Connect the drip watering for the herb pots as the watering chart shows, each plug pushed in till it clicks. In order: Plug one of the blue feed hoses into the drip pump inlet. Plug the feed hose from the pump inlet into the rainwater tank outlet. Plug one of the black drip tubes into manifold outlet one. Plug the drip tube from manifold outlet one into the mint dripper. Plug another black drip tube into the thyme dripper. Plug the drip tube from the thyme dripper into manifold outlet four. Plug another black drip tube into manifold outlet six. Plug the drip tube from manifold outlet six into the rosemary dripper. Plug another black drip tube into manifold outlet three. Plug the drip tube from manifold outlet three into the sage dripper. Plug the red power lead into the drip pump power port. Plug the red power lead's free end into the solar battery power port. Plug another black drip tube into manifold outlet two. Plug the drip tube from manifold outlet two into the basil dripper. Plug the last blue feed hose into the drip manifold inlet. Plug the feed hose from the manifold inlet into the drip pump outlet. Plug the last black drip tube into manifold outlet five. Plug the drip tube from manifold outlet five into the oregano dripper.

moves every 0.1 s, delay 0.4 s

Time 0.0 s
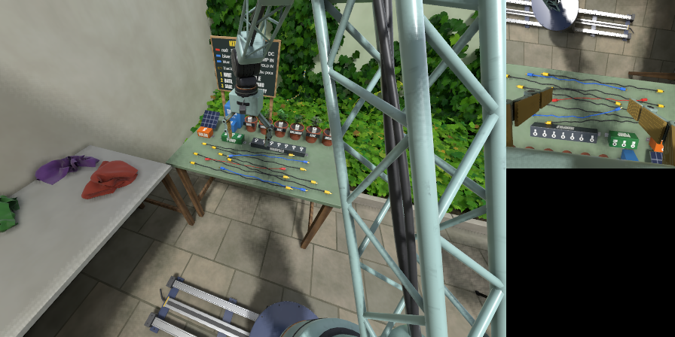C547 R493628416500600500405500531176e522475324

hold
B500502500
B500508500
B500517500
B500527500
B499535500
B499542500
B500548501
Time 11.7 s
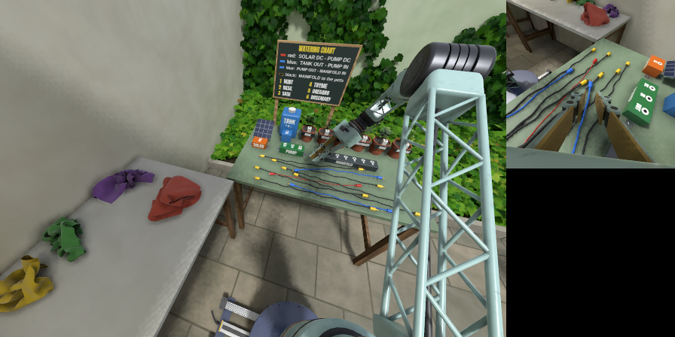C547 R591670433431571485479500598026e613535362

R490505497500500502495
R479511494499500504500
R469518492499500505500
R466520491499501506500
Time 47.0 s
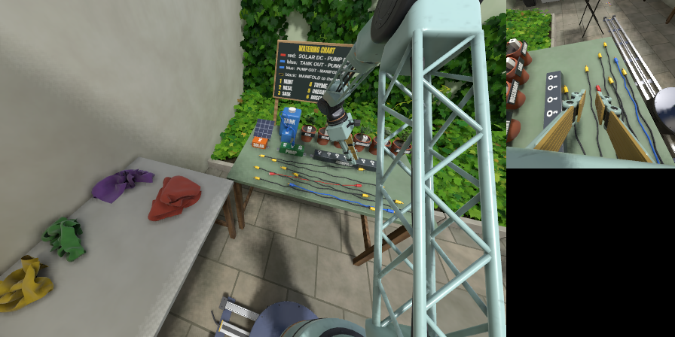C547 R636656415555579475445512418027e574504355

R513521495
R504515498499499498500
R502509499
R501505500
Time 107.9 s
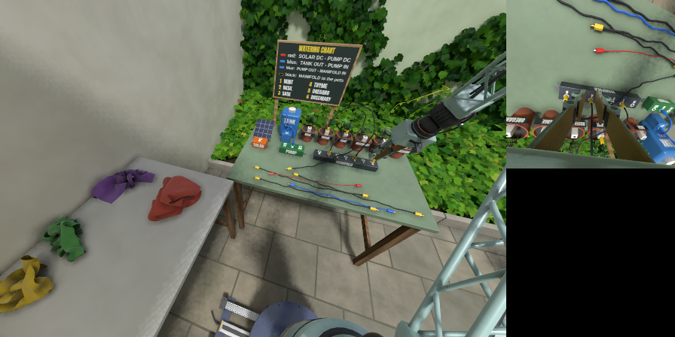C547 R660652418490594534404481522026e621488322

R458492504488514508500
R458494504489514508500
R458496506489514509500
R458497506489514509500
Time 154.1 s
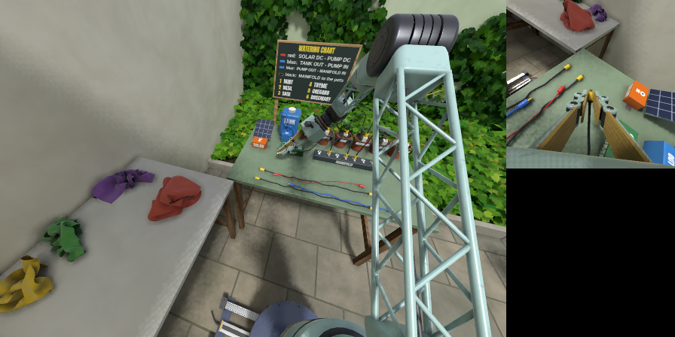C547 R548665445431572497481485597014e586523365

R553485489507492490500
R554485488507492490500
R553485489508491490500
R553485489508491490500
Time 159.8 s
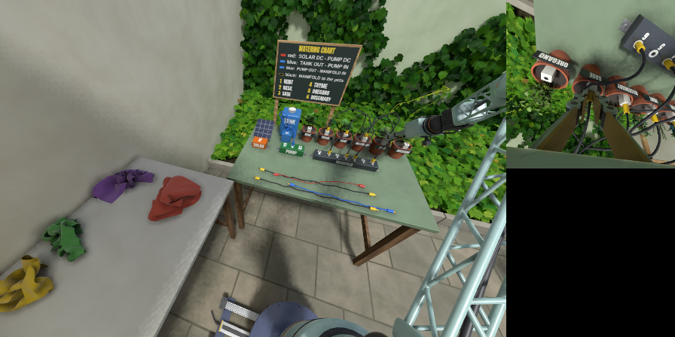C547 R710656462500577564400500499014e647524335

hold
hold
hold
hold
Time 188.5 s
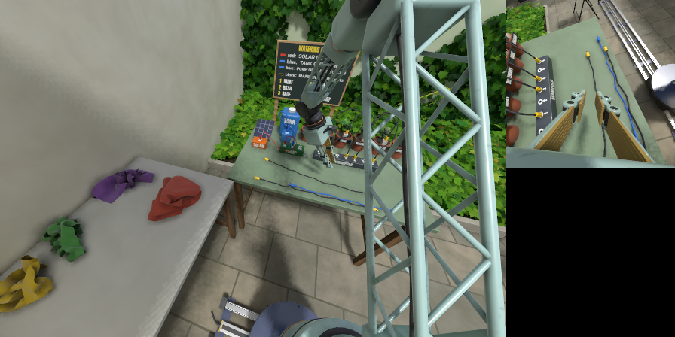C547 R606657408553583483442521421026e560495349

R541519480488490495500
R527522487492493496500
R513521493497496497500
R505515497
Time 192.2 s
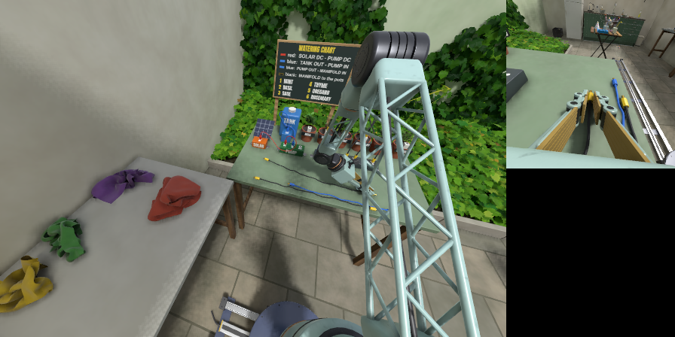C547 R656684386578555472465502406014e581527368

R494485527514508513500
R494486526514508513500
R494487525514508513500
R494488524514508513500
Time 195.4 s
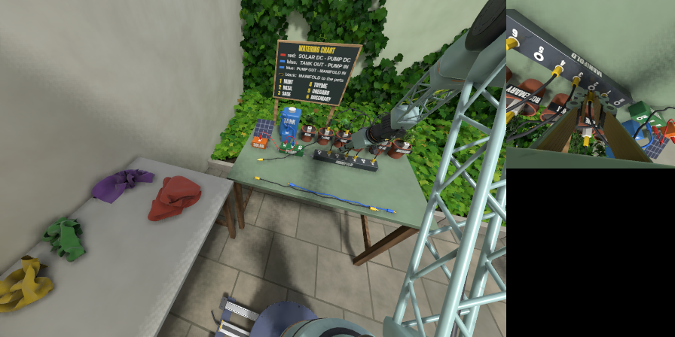C547 R638671450488584553402500478014e614506343

hold
R500503500
R500506500
R500508500
R500509500
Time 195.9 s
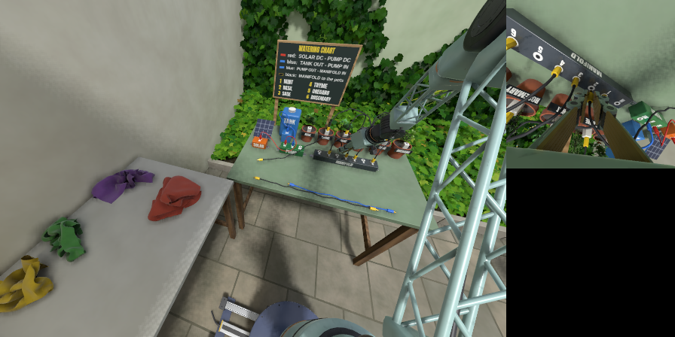C547 R638671450489584553402500479014e614506343

R500509500
R500509500
R500509500
R500509500
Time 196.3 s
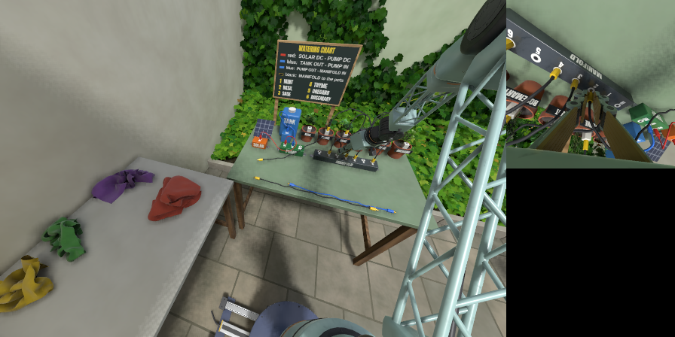C547 R638674450489584553402500479014e615508344

R500509500
R500508500
hold
hold
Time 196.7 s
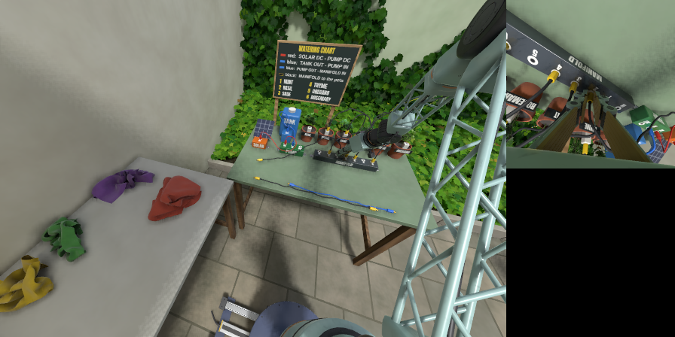C547 R638677451488584554402500479014e616510345

hold
R500504500
R500502500499500500514
R500501500499500500511
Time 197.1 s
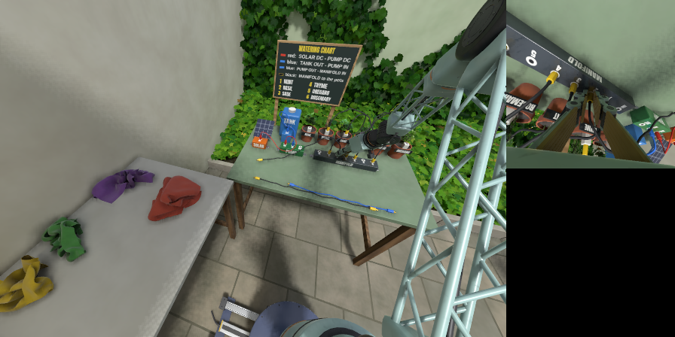C547 R638677451488583554402500478014e616510345

hold
hold
hold
hold
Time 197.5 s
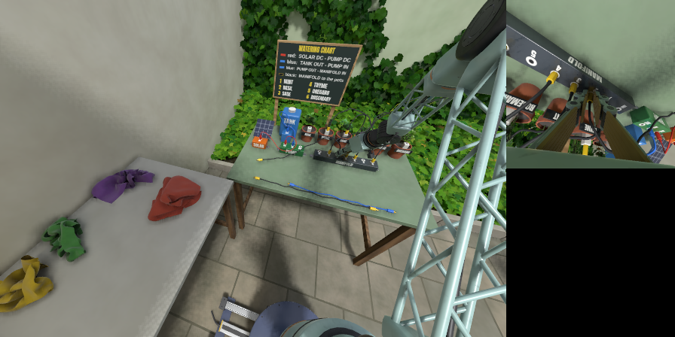C547 R638678450488584554402500478020e616510345

R501488493
R502476487499501500500
R500467482497505502500
R495469481494508504500
R487471479492510505500
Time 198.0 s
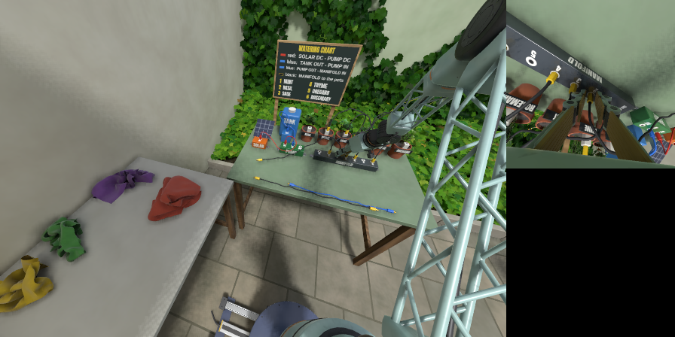C547 R638678450488584553402500478026e616510345

R479474479491510505500
R472482483490511505500
R468486486490511506500
R466489490490511506500
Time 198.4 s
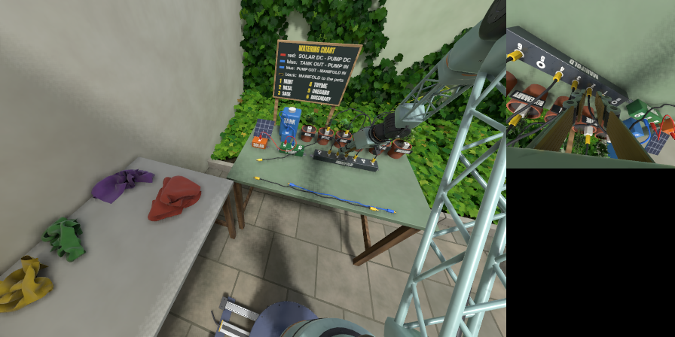C547 R637664443490586550401496487026e611496336

R466490494490511506500
R464491498490511506500
R463491500489512506500
R461490501489513507500
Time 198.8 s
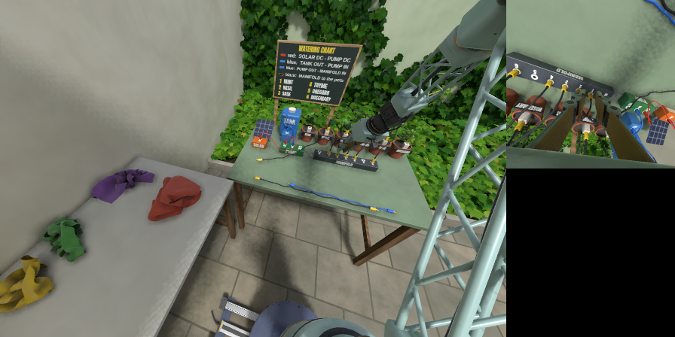C547 R624655436490590542401487505026e600487332

R460491503489513507500
R461491504489513507500
R460492504489514508500
R461493505489514508500
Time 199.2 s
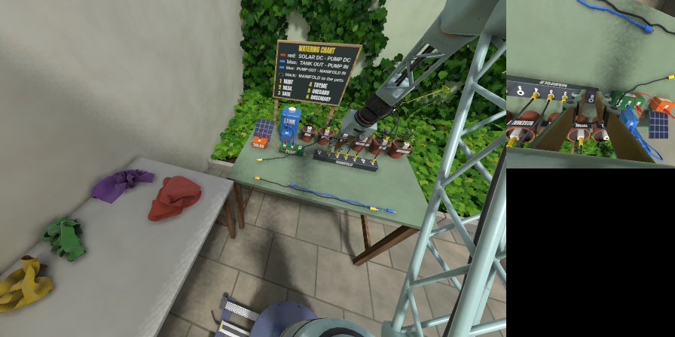C547 R609651435489595531405481525026e590485333

R461494506489513508500
R460496508489514508500
R461497508490514508500
R461499510490514508500
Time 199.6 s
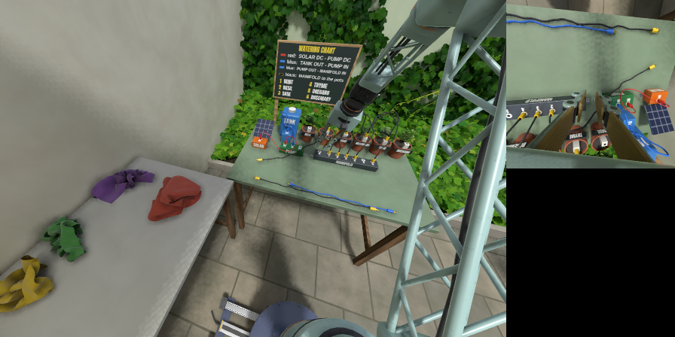C547 R594647436485597520414478545026e583485336

R462501511490513508500
R461503513490514508500
R461505513490514508500
R461507515491514509500
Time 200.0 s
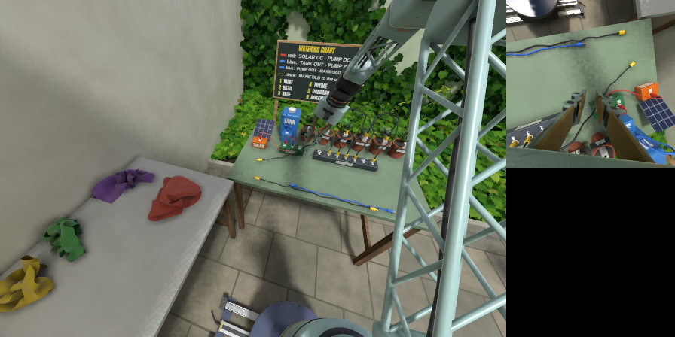C547 R577645439479597509428479566026e577489341

R461509516491514509500
R460511517491514509500
R458513517490514509500
R459519516490515509500
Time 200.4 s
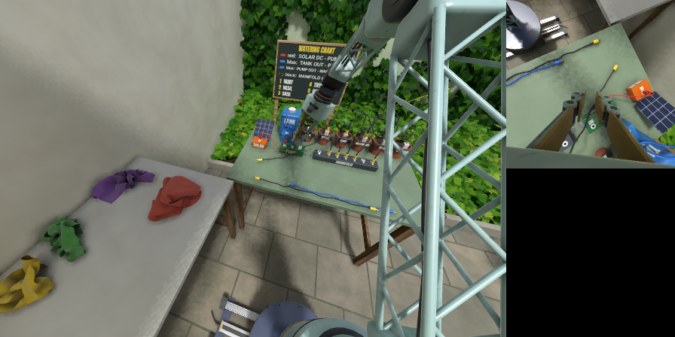C547 R560645444471596499446484582026e571497349

R460524515491514508500
R471526510495510507500
R484524504498506505500
R494517500
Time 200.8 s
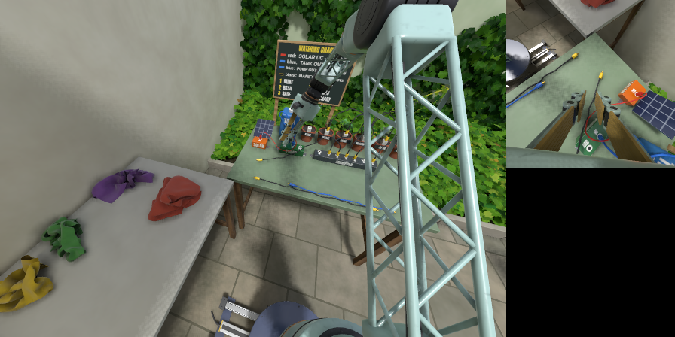C547 R541650452459591491468495595026e566512361

R497511500
R499506500
hold
R500502500
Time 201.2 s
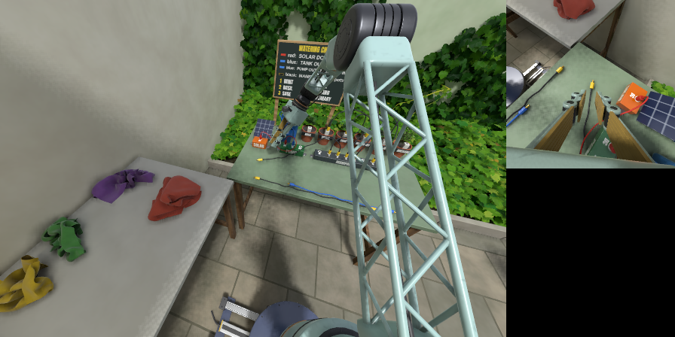C547 R530661455452587489480502598026e564521367

hold
hold
hold
R493509498500501501500
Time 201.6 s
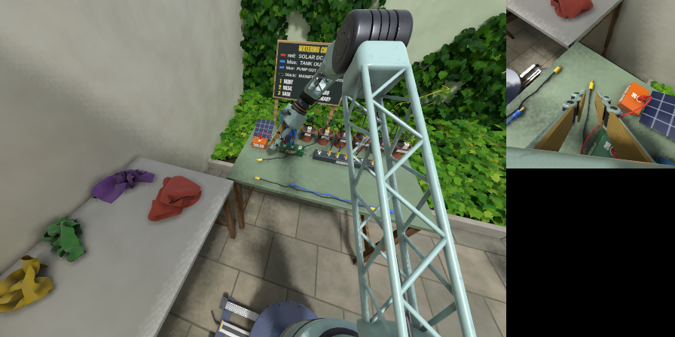C547 R530663455451586490481500598026e564522367

R485521497500501503500
R478532497499501506500
R476536496499502508500
R478536496499503508500
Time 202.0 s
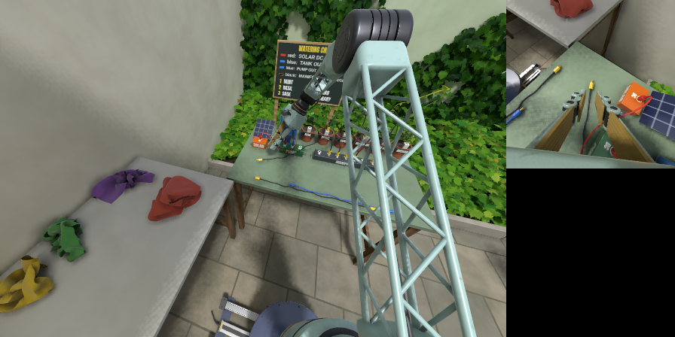C547 R529664455450586490481500598026e564522368

R482532497500502506500
R489525499500502504500
R493518499
R497511500
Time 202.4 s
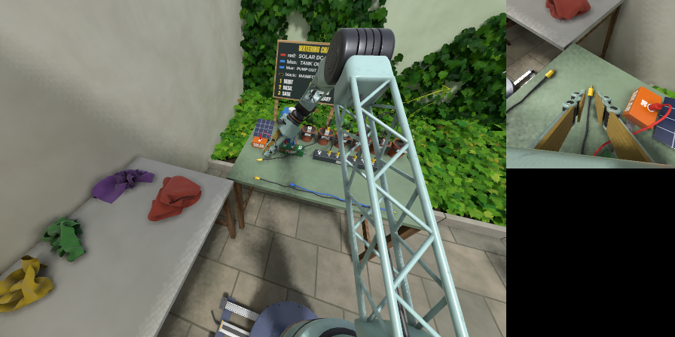C547 R519679453442581490483501599026e562533373

R498506499
R500503499
hold
hold
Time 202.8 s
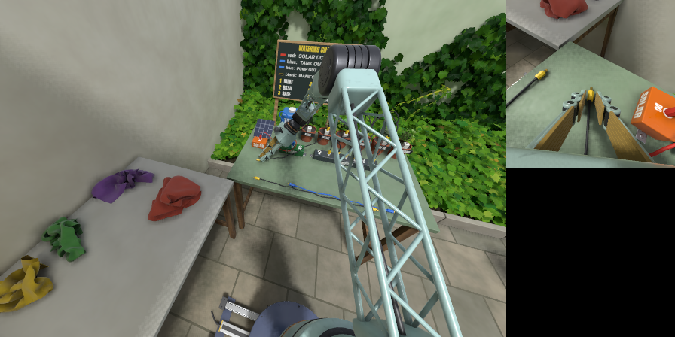C547 R515687453439579490485501599026e562539376

R500500500500500500474
hold
hold
hold
hold
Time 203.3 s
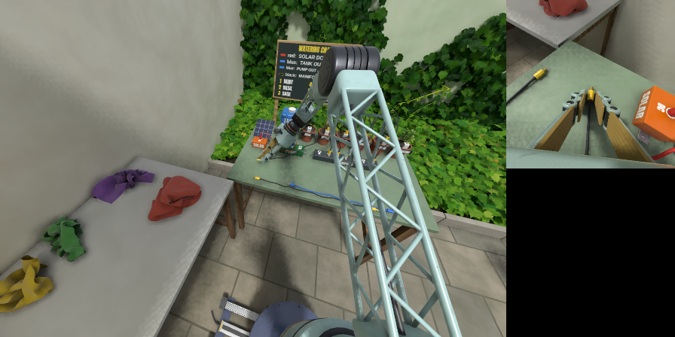C547 R515688452439579491485500599026e562539376

hold
hold
hold
R500488501501499499500
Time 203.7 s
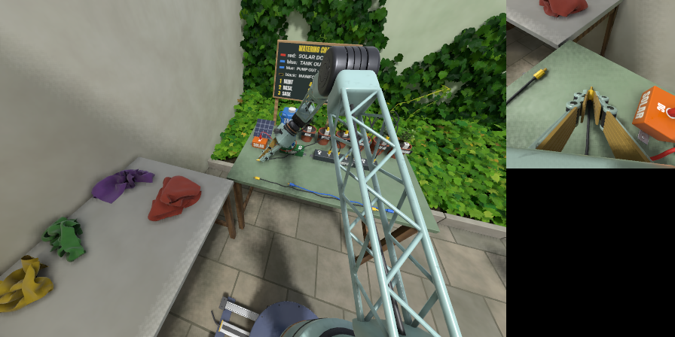C547 R515688452439579491485500599014e562539376

R502474501502498497500
R510459501504497492500
R519454501506495489500
R529454500507494486500
R536459500507494485500
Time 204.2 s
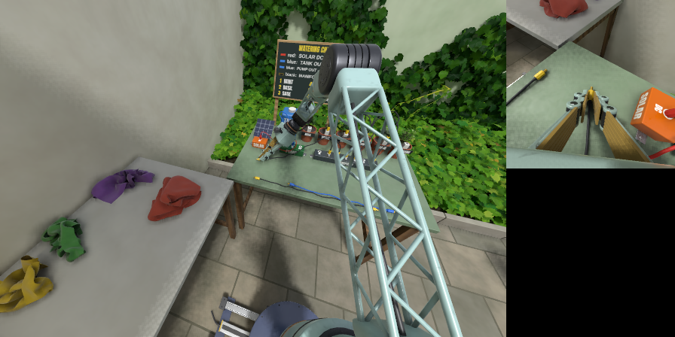C547 R516683453440580491484499599014e561535374

R540464499507493484500
R543467499508493484500
R544469498508493483500
R544469498509493482500
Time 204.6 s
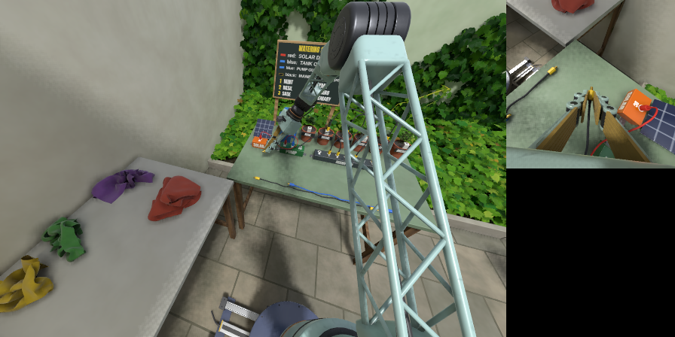C547 R527664453455589497477491597014e560514363

R542470497509493482500
R540470497509494482500
R540471497509494481500
R539472497509494481500
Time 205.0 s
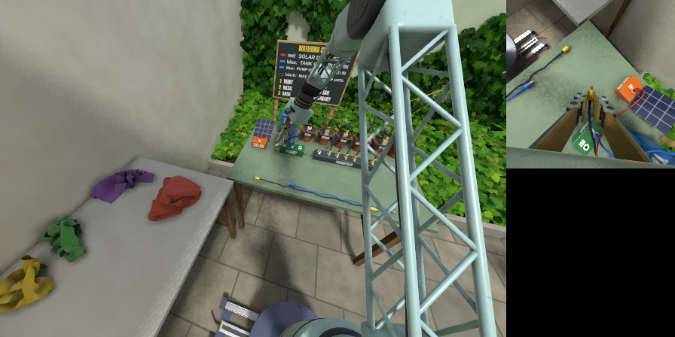C547 R546650452475597507464484592014e561498352

R539472499509493482500
R539474501509494482500
R538477509509494482500
R535481517509494482500
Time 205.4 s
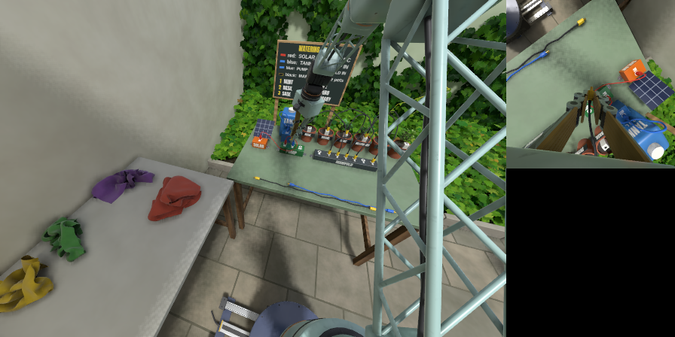C547 R563638450497598519452481585014e560485339

R530487526508495483500
R524493532509495483500
R517497537509495484500
R512499538510495485500
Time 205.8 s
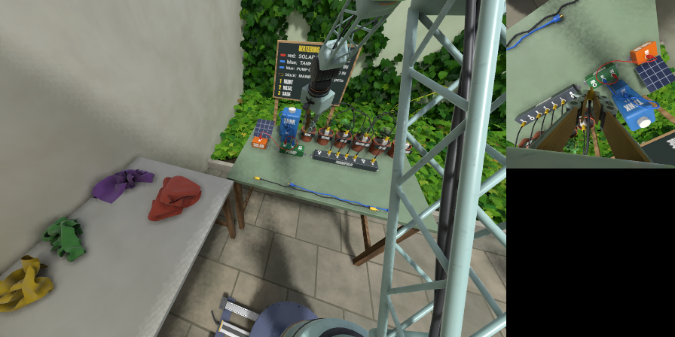C547 R579628454516593533439483577014e560478332

R509502540510495486500
R509505541510495486500
R509506541509495486500
R509511541509495487500
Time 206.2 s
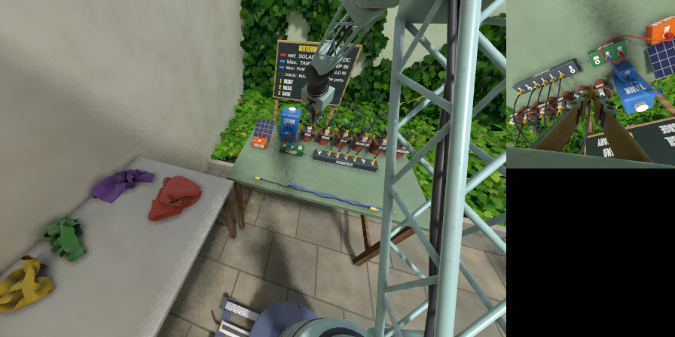C547 R587626468531584544430489571014e558483338

R509517539510495488500
R508526534510495488500
R505535527509495489500
R502537520507495491500
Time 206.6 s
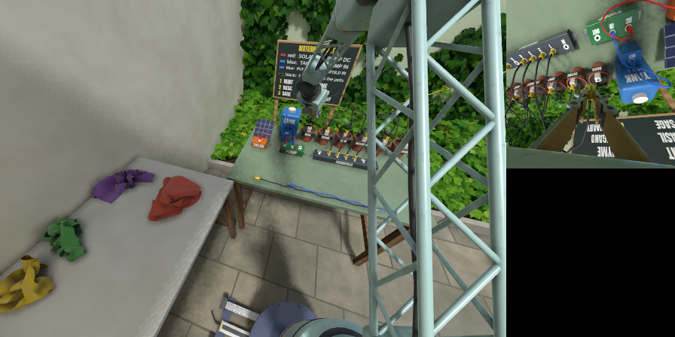C547 R591629485541573555424495565014e555493348

R501531512505497495500
R500520506
R500512503
R500507502
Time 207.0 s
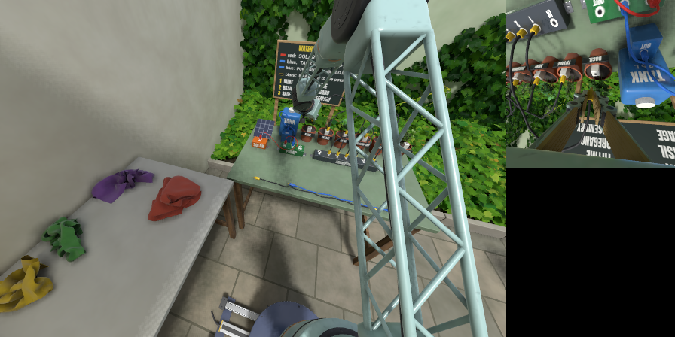C547 R594641495547562563420500560014e554504356

R500504501
R500502501
hold
hold
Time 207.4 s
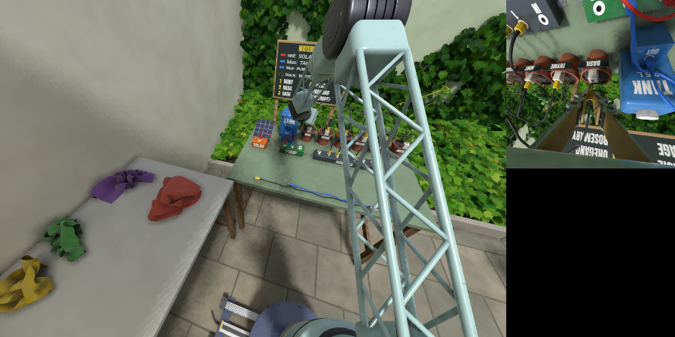C547 R594649498547558566419500559014e554513362

hold
R499505499
R499510499
R499511500
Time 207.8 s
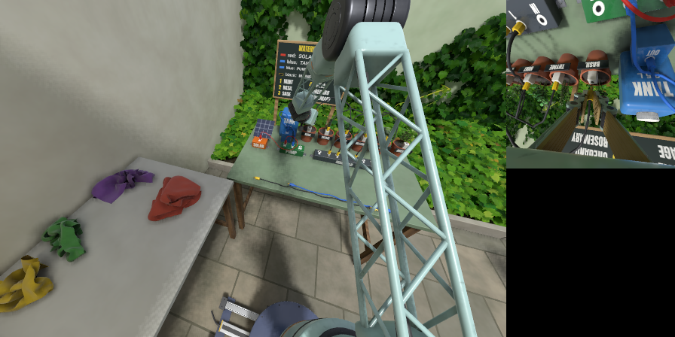C547 R594650498547559566419500559014e554513363

R500509501
R500509500
R500509500
R500509500
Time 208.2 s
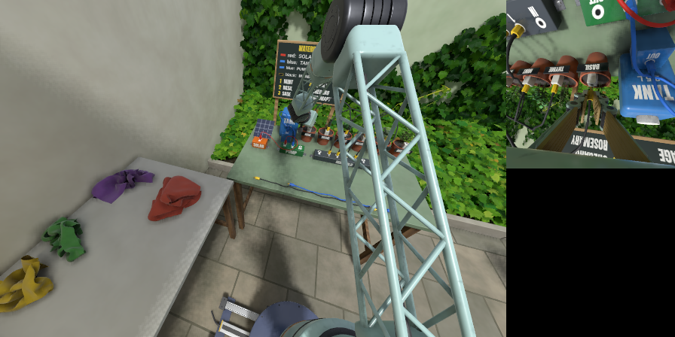C547 R594653498547558566419500559014e554515364

R500509500
R500509500
R500509500
hold
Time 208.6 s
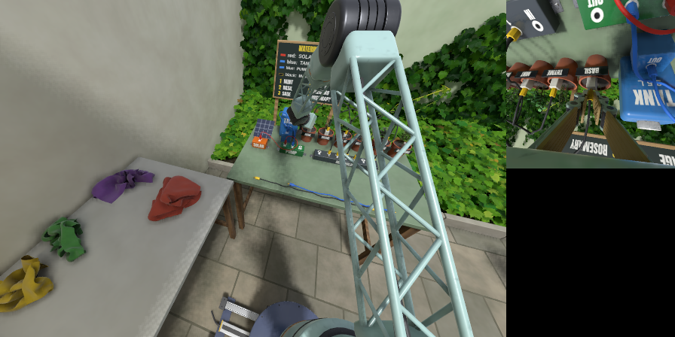C547 R594656499548558566419500559014e554518365

hold
R500503500
R500501500499500501514
R500501500499500500511
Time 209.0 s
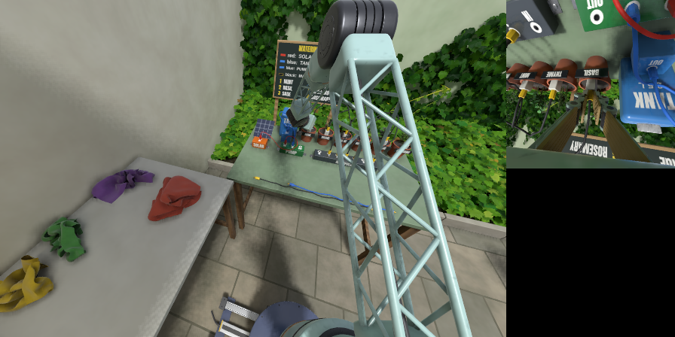C547 R594657499548557567419500559014e553519366

hold
hold
hold
hold
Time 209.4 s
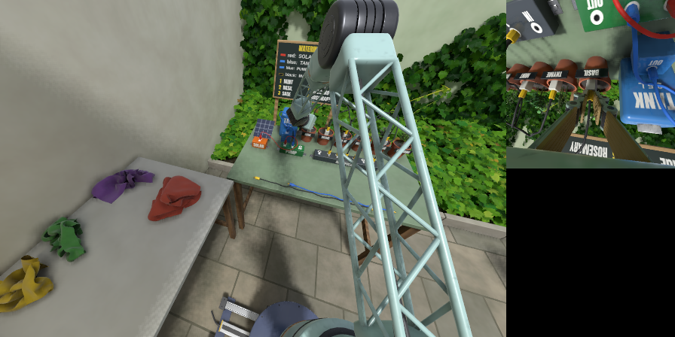C547 R594657498548558566419500559021e554518366

hold
R494491492
R488481482499499500500
R483472471495496499500
R484473464490494498500
R484475458486492496500
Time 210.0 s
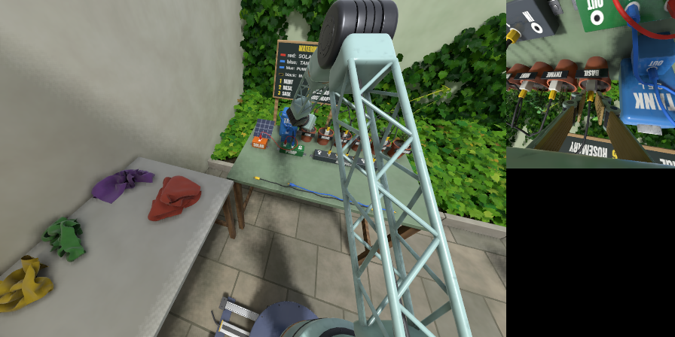C547 R594657498548558566419500559026e553517365

R484478455484491496500
R486483454483491496500
R487485453483491496500
R489487454483490496500
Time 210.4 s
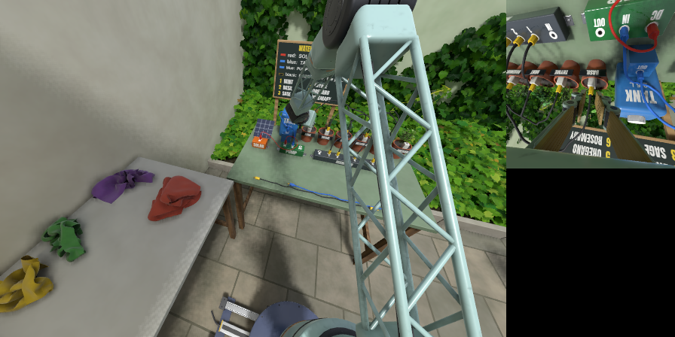C547 R587646485545562564415507552026e550500353

R491488455483491496500
R496491455483491496500
R500494455483491496500
R506498457483491496500
